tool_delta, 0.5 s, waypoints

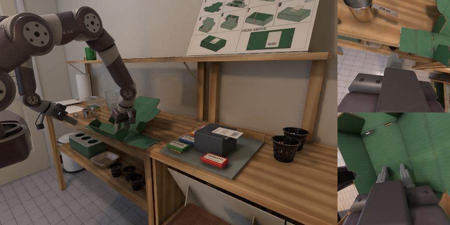R -228 314 836, -28 91 32, 75 0 66, 35. L -495 299 935, 47 67 58, 78 0 -63, 0. Base. Camera 1134, -1 27 96, 100 3 0

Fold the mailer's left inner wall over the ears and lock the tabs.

R495499510500500501501 L482526560500499500549 B500500500
